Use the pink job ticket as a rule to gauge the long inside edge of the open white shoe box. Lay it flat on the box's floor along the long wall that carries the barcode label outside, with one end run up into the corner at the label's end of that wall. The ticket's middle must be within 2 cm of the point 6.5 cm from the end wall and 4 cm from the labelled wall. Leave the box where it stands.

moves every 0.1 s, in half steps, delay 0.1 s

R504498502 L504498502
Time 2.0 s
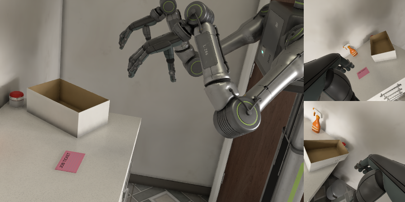C524 R498620657500600500400500509114t518487647i525624648m505625649r485625645l467623622e572633672 L515604534500600500600500491114t518513647i525376648m505376649r485375645l467377622e578608482

R504502502 L504500502
R502508502e498508500 L504508502e496516506
R502520502e498520502 L502520502e496528506
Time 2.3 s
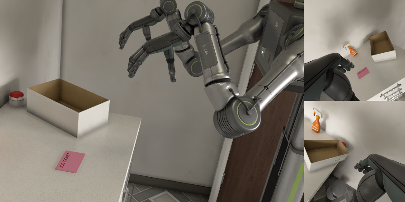C524 R498620657500600500400500509114t518487647i525624648m505625649r485625645l467623622e572633672 L515604534500600500600500491114t518513647i525376648m505376649r485375645l467377622e578609482

R502534502e496534502 L502534502e496542506
R502546502e498546502 L502546502e496552506
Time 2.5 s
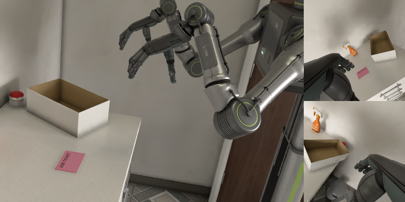C524 R498621657500600500400500509114t518487647i525624648m505625649r485625645l467623622e572634672 L515606534500600500600500491114t518513647i525376648m505376649r485375645l467377622e578610482

R502558502e502556500 L502556502e500564506
R502566502e506562500 L504564502e502570506
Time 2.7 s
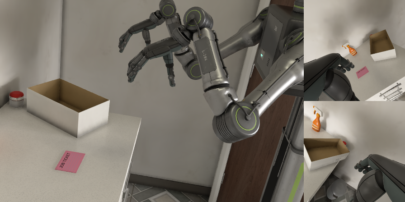C524 R498625657500600500400500509114t518487647i525624648m505625649r485625645l467623622e572638672 L515609534500600500600500491114t518513647i525376648m505376649r485375645l467377622e578614482

R504564502e504560500 L504562502e500568506
R504562502e502560500 L504560502e500566506
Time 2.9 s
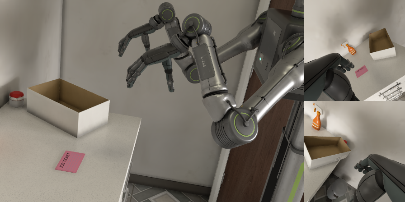C524 R498630657500600500400500509114t518487647i525624648m505625649r485625645l467623622e572643672 L515615534500600500600500491114t518513647i525376648m505376649r485375645l467377622e578619482

R504556504e500556502 L502556502e498564506
R502552504e498554502 L502552504e496560506
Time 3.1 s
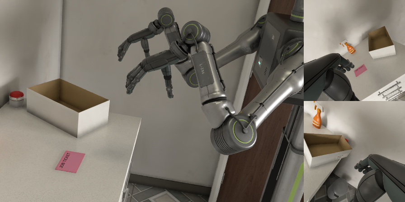C524 R498636657500600500400500509114t518487647i525624648m505625649r485625645l467623622e573648672 L515620534500600500600500491114t518513647i525376648m505376649r485375645l467377622e578624482

R502552504e498552502 L502552504e496560506
R502550502e498552502 L504548502e496556504
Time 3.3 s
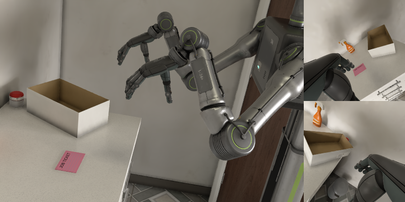C524 R498640658500600500400500509114t518487647i525624648m505625649r485625645l467623622e573653672 L515625534500600500600500491114t518513647i525376648m505376649r485375645l467377622e579629482

R502552502e498554500 L504550502e498558504
R504550502e498552500 L504548502e496556504
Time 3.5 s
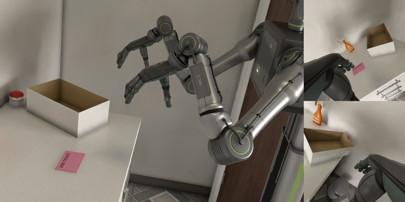C524 R498645658500600500400500509114t518487647i525624648m505625649r485625645l467623622e573657672 L515629534500600500600500491114t518513647i525376648m505376649r485375645l467377622e578633482

R504552502e498552500 L502552502e496560506
R502552502e498554500 L502552502e496560506
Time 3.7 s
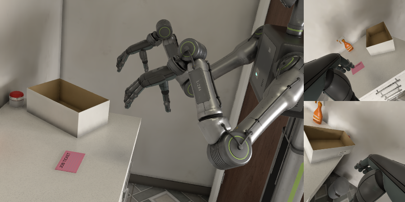C524 R498649658500600500400500509114t518487647i525624648m505625649r485625645l467623622e573661672 L515634534500600500600500491114t518513647i525376648m505376649r485375645l467377622e578637482

R502554502e498554500 L502554502e498560504
R502552502e498554500 L502552502e498558504
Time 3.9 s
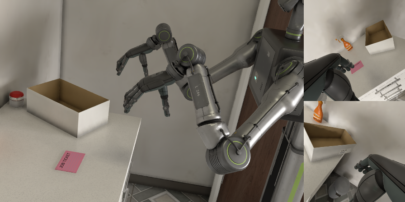C524 R498654658500600500400500509114t518487647i525624648m505625649r485625645l467623622e573666672 L515638534500600500600500491114t518513647i525376648m505376649r485375645l467377622e578642482

R502550502e498552502 L504548502e496556504
R502552502e498554500 L504550502e498558504
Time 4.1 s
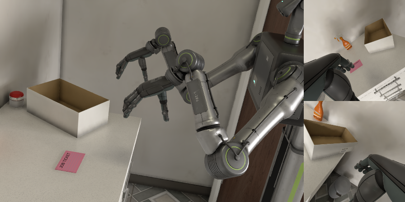C524 R498658658500600500400500509114t518487647i525624648m505625649r485625645l467623622e573670672 L515643534500600500600500491114t518513647i525376648m505376649r485375645l467377622e578647482

R502552502e498554502 L504552502e496560504
R502556502e498556500 L502554502e498562506
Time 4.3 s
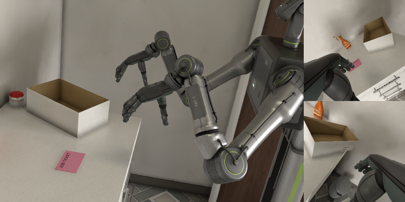C524 R498662658500600500400500509114t518487647i525624648m505625649r485625645l467623622e573675672 L515647534500600500600500491114t518513647i525376648m505376649r485375645l467377622e578651482

R502552502e498554502 L502550502e496560504
R504544502e494548502 L502542502e492552505
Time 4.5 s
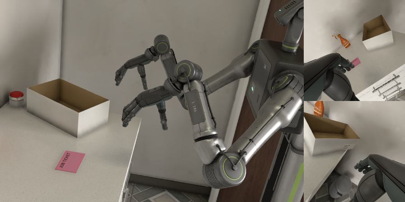C524 R498667658500600500400500509114t518487647i525624648m505625649r485625645l467623622e573679672 L515652534500600500600500491114t518513647i525376648m505376649r485375645l467377622e578655482

R504530502e492536503 L502530502e492540505
R504516502
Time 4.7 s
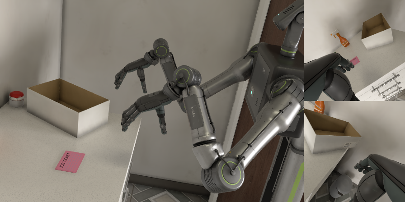C524 R498671658500600500400500509114t518487647i525624648m505625649r485625645l467623622e573684672 L515656534500600500600500491114t518513647i525376648m505376649r485375645l467377622e578660482

R502506502 L504506502
hold
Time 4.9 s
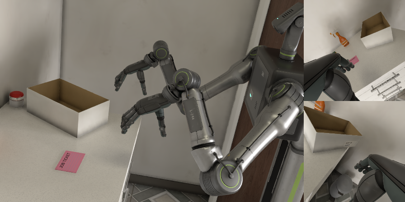C524 R498673657500600500400500509114t518487647i525624648m505625649r485625645l467623622e572686672 L515658534500600500600500491114t518513647i525376648m505376649r485375645l467377622e578662482

L504500502
hold
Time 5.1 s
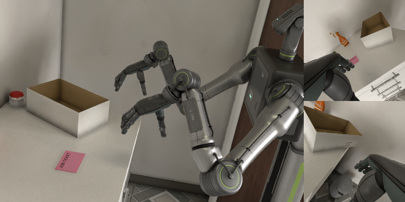C524 R498673657500600500400500509114t518487647i525624648m505625649r485625645l467623622e572686672 L515658534500600500600500491114t518513647i525376648m505376649r485375645l467377622e578662482

hold
L490500501500496504500t500498501i500503501m500503500r500503500l500502501
L478500502502492506500t500494501i500506501m500506500r500506500l500504502
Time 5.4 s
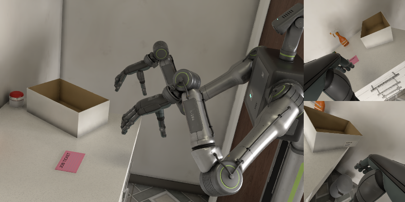C524 R498673658500600500400500509114t518487647i525624648m505625649r485625645l467623622e572686672 L515658534500600500600500491114t518513647i525376648m505376649r485375645l467377622e578662482

L470502500505490508500t500491501i500509501m500509500r500509500l500506503
L466502501505488510500t500490500i500509500m500510500r500510500l500506503
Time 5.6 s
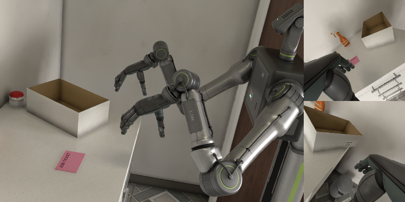C524 R498673658500600500400500509114t518487647i525624648m505625649r485625645l467623622e572686672 L514658534499600501600501493113t518510648i525380650m505379649r485378645l467380624e577663483

L460502499505488512500t500490500i500509499m500510500r500510500
L456502499505486514500t500490500i500510500m500511500r500510500l501505502
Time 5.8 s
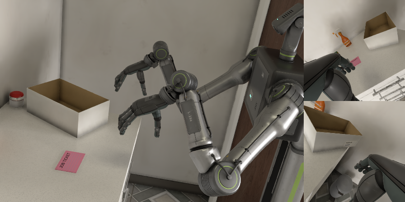C524 R498674658500600500400500509114t518487647i525624648m505625649r485625645l467623622e572686672 L511658534497600502600503496099t518503648i525386650m505385649r485385645l467383626e577664484

L452504498505484514500t500490500i500510500m500511500r500510500l501506503
L450504498505482514500t500489500i500510500m500511500r500511500l500507503
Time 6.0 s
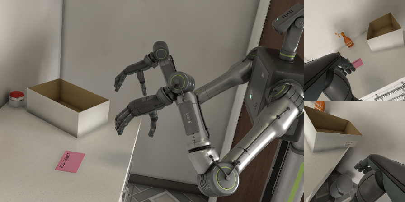C524 R498674657500600500400500509114t518487647i525624648m505625649r485625645l467623622e572686672 L507659534493600503600507500086t518496648i525393649m505392649r485391645l467386627e576666485

L448506498505482514500t500489500i500510500m500510500r500511500l500508502
L446506498505482514500t500490500i500510500m500510500r500511500l500509501
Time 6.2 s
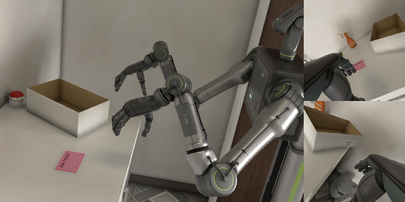C524 R498674657500600500400500509114t518487647i525624648m505625649r485625645l467623622e572686672 L502659533490599504599510505072t518490648i525400649m505399649r485398645l467391629e575668487

L446506498505482516500t500491500i500511500m500510500r500510500l500509500
L448506496503480516500t500491500i500511500m500511500r500510500l500509500
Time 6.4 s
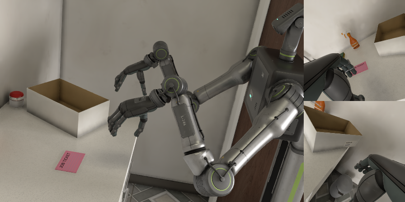C524 R498674658500600500400500509114t518487647i525624648m505625649r485625645l467623622e572686672 L497660533486599505599514510059t518483648i525406650m505406649r485406645l467397630e574670490

L447508494503480516500t500491500i500511500m500511500r500511500l500510500
L449510492503480514500t500490500i500506500m500505500r500505500l500510500
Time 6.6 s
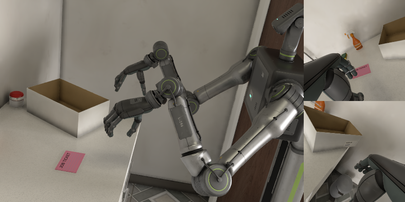C524 R498674658500600500400500509114t518487647i525624648m505625649r485625645l467623622e572686672 L493660533481598506597518515047t518477648i525413649m505413649r485412645l467403630e573672493

L449512492501480514500t500492500i500505500m500505500r500505500l500510500
L449512492501480514500t500497500m500504500r500504500l500505500
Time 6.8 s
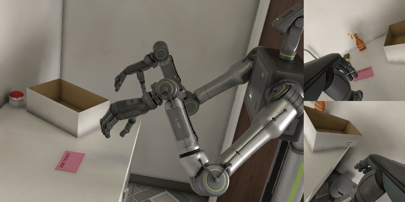C524 R498674658500600500400500509114t518487647i525624648m505625649r485625645l467623622e572686672 L488661532477597506595521521035t518472648i525419650m505419649r485418645l467410630e573674496

L451514492499480514500t500498499i500503499m500501499r500503500l500505500
L453516492499478514500t501487497i500508498m500504499l500504500
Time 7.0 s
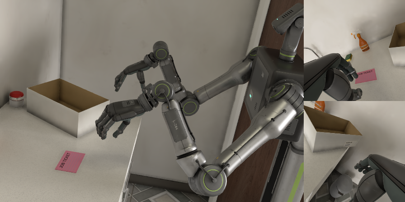C524 R498674657500600500400500509114t518487647i525624648m505625649r485625645l467623622e572686672 L483663531474596505593524526029t518468648i525421650m505421649r485420645l467415630e572677499

L455516491497478514500t500498500i500502500m500501500l500502500
L455518491495480514500t500492498i500504499m500503500l500501500
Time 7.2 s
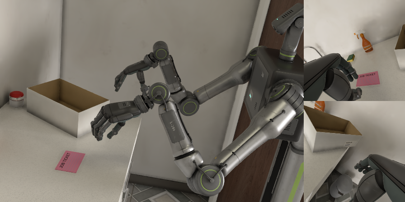C524 R498674658500600500400500509114t518487647i525624648m505625649r485625645l467623622e572686672 L479664530470595503591528532023t518464647i525425649m505422648r485421645l467418630e571679502

L457520491493480513500t499506502i500496501m500499501
L459520491493480513500t499505501
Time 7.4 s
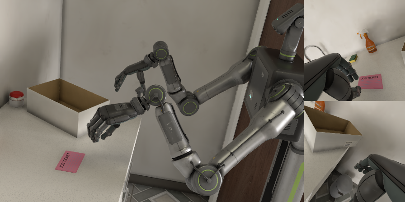C524 R498674658500600500400500509114t518487647i525624648m505625649r485625645l467623622e572686672 L475665529466594500588531537019t519461647i525426649m505423649r485421645l467419630e570681506

L461522491493480513500
L463522493491480513500t500502500
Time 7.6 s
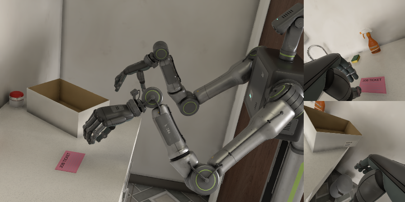C524 R498674658500600500400500509114t518487647i525624648m505625649r485625645l467623622e572686672 L471667527464593497584534541023t518464648i525424649m505423649r485421645l467419630e570684510

L467524494489480511500
L470526496487480511500
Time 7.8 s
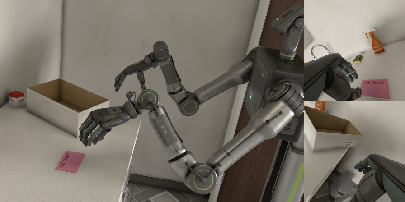C524 R498674658500600500400500509114t518487647i525624648m505625649r485625645l467623622e572686672 L468669526461592493581538545026t517466648i525423649m505423649r485421645l467419630e569686514

L472526500487482511500
L474526502485484509500
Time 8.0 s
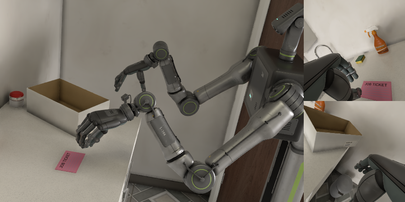C524 R498674657500600500400500509114t518487647i525624648m505625649r485625645l467623622e572686672 L465671526459590488577542548026t518466648i525423649m505423649r485421645l467419630e569688519

L474526504485484509500
L474524506485484507500
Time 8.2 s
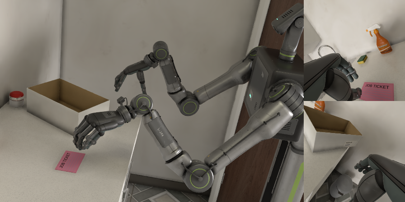C524 R498674658500600500400500509114t518487647i525624648m505625649r485625645l467623622e572686672 L462674525457589482574546550026t518466648i525423649m505423649r485421645l467419630e569690523

L475524508485486507500
L475524510485488507500
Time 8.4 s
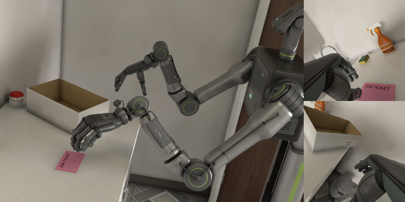C524 R498674658500600500400500509114t518487647i525624648m505625649r485625645l467623622e572686672 L460676525456587476570549551026t518466648i525423649m505423649r485421645l467419630e569692528

L475524510485490507500
L473522510487490507500
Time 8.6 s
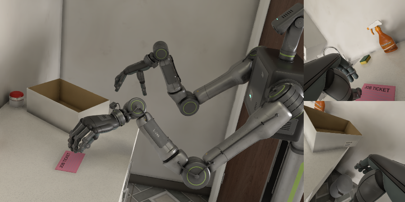C524 R498674658500600500400500509114t518487647i525624648m505625649r485625645l467623622e572686672 L458678525456585471568552552026t518466648i525423649m505423649r485421645l467419630e568693532

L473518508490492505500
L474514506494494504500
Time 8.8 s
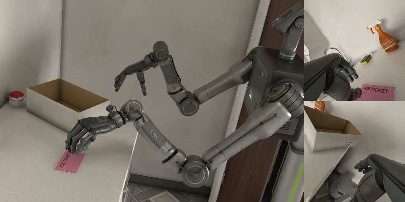C524 R498674658500600500400500509114t518487647i525624648m505625649r485625645l467623622e572686672 L455680526456583467565556551026t518466648i525423649m505423649r485421645l467419630e568694536

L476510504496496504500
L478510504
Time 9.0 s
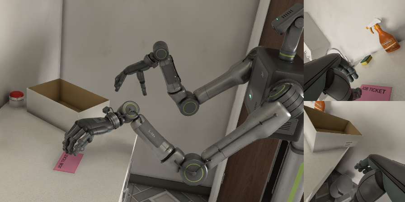C524 R498674658500600500400500509114t518487647i525624648m505625649r485625645l467623622e572686672 L453682526455582464564557552026t518466648i525423649m505423649r485421645l467419630e567694538

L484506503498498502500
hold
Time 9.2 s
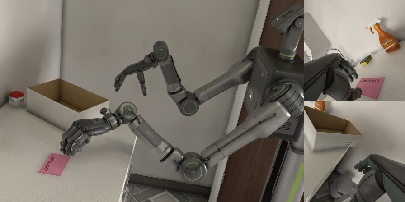C524 R498674658500600500400500509114t518487647i525624648m505625649r485625645l467623622e572686672 L451683526455581463563558552026t518466648i525423649m505423649r485421645l467419630e567693539

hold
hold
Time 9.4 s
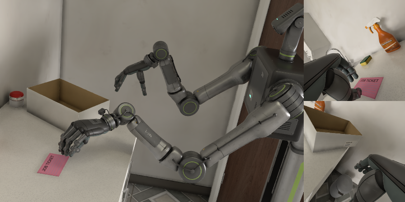C524 R498674657500600500400500509114t518487647i525624648m505625649r485625645l467623622e572686672 L449683526455581462562559552026t518466648i525423649m505423649r485421645l467419630e566693540

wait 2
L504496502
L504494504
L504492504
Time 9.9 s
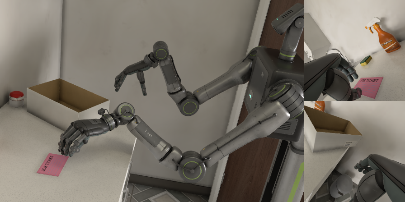C524 R498674658500600500400500509114t518487647i525624648m505625649r485625645l467623622e572686672 L449683526455581462562559552026t518466648i525423649m505423649r485421645l467419630e566693540

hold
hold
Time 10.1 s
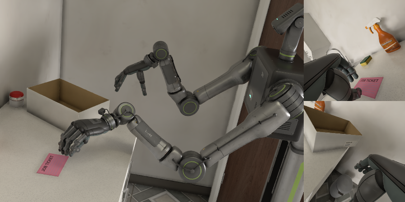C524 R498674658500600500400500509114t518487647i525624648m505625649r485625645l467623622e572686672 L449683526455581462562559552026t518466648i525423649m505423649r485421645l467419630e566693540

hold
L485498491496500504500
L469498482493500509500
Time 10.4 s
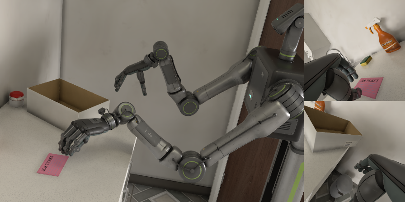C524 R498674658500600500400500509114t518487647i525624648m505625649r485625645l467623622e572686672 L449683526455581462562559552026t518466648i525423649m505423649r485421645l467419630e566693540

L450500472489500513500
L441500468489500515500
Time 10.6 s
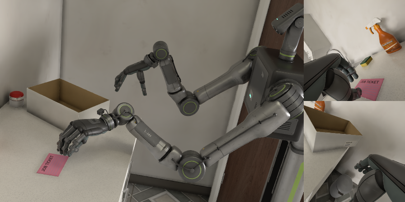C524 R498674658500600500400500509114t518487647i525624648m505625649r485625645l467623622e572686672 L447683525454580461561561551026t518466648i525423649m505423649r485421645l467419630e565692540

L444500472489500513500
L452498478491502513500
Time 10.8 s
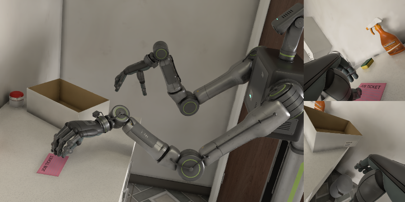C524 R498674658500600500400500509114t518487647i525624648m505625649r485625645l467623622e572686672 L442683522451576458559564549026t518466648i525423649m505423649r485421645l467419630e564690539

L471496486
hold
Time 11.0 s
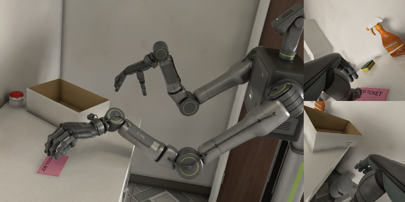C524 R498674657500600500400500509114t518487647i525624648m505625649r485625645l467623622e572686672 L438683520448574456557568547026t518466648i525423649m505423649r485421645l467419630e562688539

hold
hold
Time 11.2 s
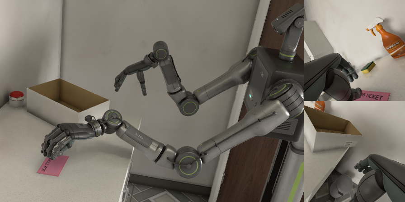C524 R498674658500600500400500509114t518487647i525624648m505625649r485625645l467623622e572686672 L436683519447572456556569546026t518466648i525423649m505423649r485421645l467419630e561688539

L502496502
hold
L500506502
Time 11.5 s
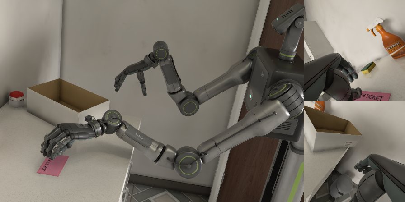C524 R498674658500600500400500509114t518487647i525624648m505625649r485625645l467623622e572686672 L436683519446572456556569546026t518466648i525423649m505423649r485421645l467419630e561688539

L500522502
L500534504
